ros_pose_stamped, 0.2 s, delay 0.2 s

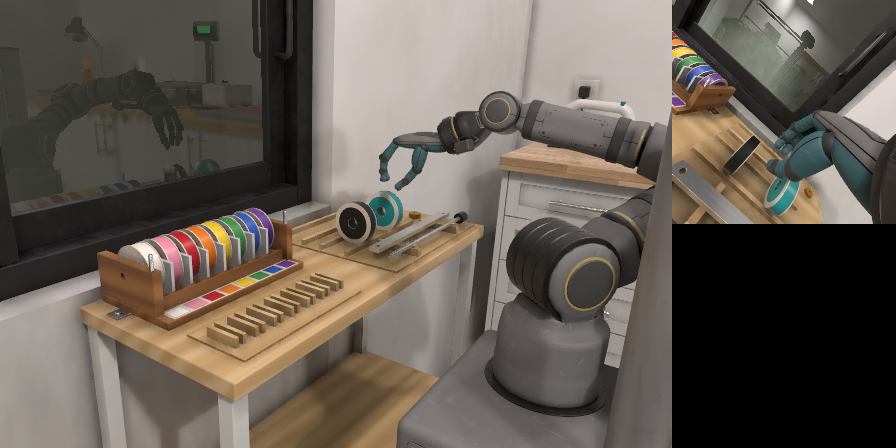R 396 -171 106, 39 15 -91, 91 7 40, 17, tips 13 25 104, 18 54 105, 4 54 105. Base. Camera -76 667 322, 55 -78 -30, -81 -58 2
pose: {position: {x: 0.3958, y: -0.1713, z: 0.1064}, orientation: {x: 0.654, y: 0.726, z: 0.190, w: 0.097}}
gripper: {position: 0.0168}
thumb: {thumb_x: 0.0128, thumb_y: 0.0247, thumb_z: 0.1043}
index: {index_x: 0.0178, index_y: 0.0539, index_z: 0.1051}
middle: {middle_x: 0.0039, middle_y: 0.0542, middle_z: 0.1051}
base: {forward: 0.0000, left: 0.0000, turn_left: 0.000}

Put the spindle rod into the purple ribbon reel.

pose: {position: {x: 0.3394, y: -0.2572, z: 0.0832}, orientation: {x: 0.636, y: 0.736, z: 0.213, w: 0.087}}
gripper: {position: 0.0156}
thumb: {thumb_x: 0.0128, thumb_y: 0.0257, thumb_z: 0.1044}
index: {index_x: 0.0179, index_y: 0.0542, index_z: 0.1052}
middle: {middle_x: 0.0029, middle_y: 0.0536, middle_z: 0.1051}
base: {forward: -0.0001, left: -0.0001, turn_left: 0.000}
